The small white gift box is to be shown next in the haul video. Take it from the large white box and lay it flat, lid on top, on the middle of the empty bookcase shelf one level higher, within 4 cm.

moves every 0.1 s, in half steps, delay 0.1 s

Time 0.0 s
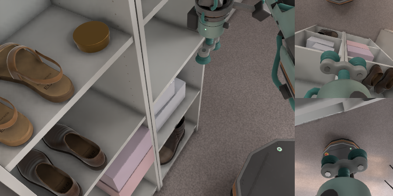C553 R551622441499600500556501583040e624556439 L524613364501600500444500417040e541553296

hold
L500506502502496498500
L499514506509490493500
L497524508515482490500
L494534511520476487500
L496542514522474485500
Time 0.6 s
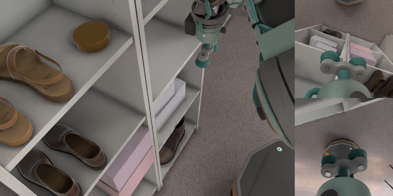C553 R551622441499600500556501583040e624556439 L523617366506600508453510412040e535557292

L496546516522474485500
L496546518522474483500
L496546518522474483500
L494546515522474485500
L496546516522474485500
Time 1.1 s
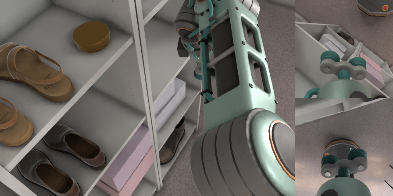C553 R551622441499600500556501583040e624556439 L522630370516594531480533408040e520572281

L496546516522474483500
L496546516522474483500
L494548515522472485500
L494546515522472485500
L496546518522474485500e476564471
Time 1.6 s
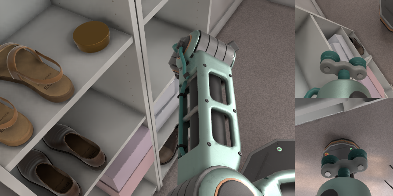C553 R551622441499600500556501583040e624556439 L520645375518581556513554417040e510591271

L494546515522474485500
L494548515522474485500
L496548516522474485500
L496546516522474485500
L494548515522472485500
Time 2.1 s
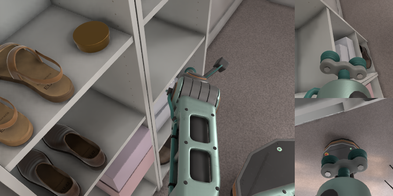C553 R551622441499600500556501583040e624556439 L519658380512565575541566436040e505607266

L494548515522472485500
L496548516522474485500
L496548516522474485500
L496546516522474483500
L494546515522474485500
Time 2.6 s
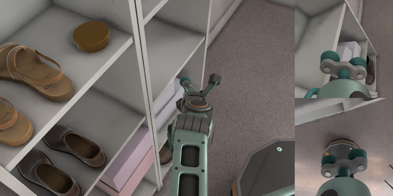C553 R551622441499600500556501583040e624556439 L517670384501549587562568461040e503619265

L494548515522474485500
L496548518522472485500
L496548518522472485500
L494548515522474485500e501584520
L496548516522474485500e506592529
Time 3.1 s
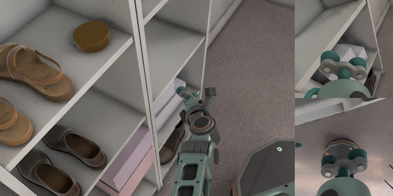C553 R551622441499600500556501583040e624556439 L516684389484531594578562493040e501638269

L496548516522472485500
L496548518522472485500
L494548517522472485500
L496546518522472485500
L496546518522474485500
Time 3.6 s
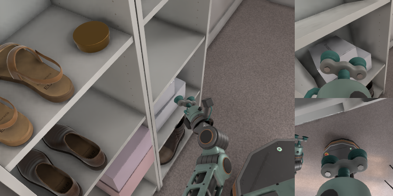C553 R551622441499600500556501583040e624556439 L514697394463516591584548525040e504662279

L496548518522474485500
L496548516522472485500
L496546518522472485500
L496546518522472485500e556578548
L495546520522472485500e565576545
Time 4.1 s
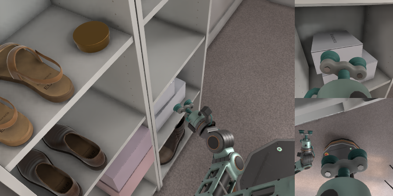C553 R551622441499600500556501583040e624556439 L513712399440505580579524557040e518688294

L496544518522472487500e574576538
L496540516522472487500e583574531
L498534514520476487500e579562527
L498526512515480490500e568546521
L497514508509488493500e545528514
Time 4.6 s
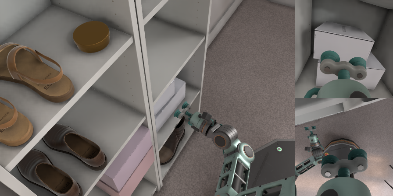C553 R551622441499600500556501583040e624556439 L512722402425500566566504575040e534704301

L499506504
hold
hold
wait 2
L487502510
L473504523
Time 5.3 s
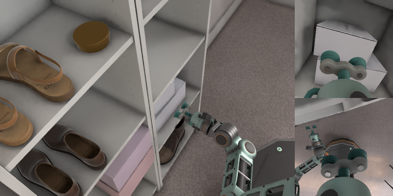C553 R551622441499600500556501583040e624556439 L511723403423500563563500577040e540707304

L463508533500502500500
L458510539
L458508539500502500500
L461504533500502500460
L468502526
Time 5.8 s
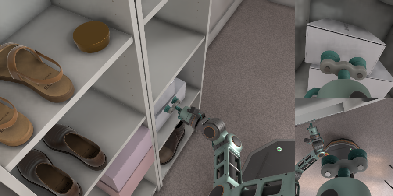C553 R551622441499600500556501583040e624556439 L502725412423500564564500577040e537705310

L477502519
L482500514
L487498510
L493500509
L495500505
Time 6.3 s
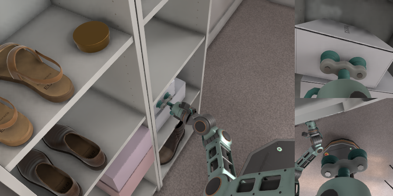C553 R551622441499600500556501583040e624556439 L495726418424500565565501576000e536703315

hold
hold
L498496500
L498490500
L502484498
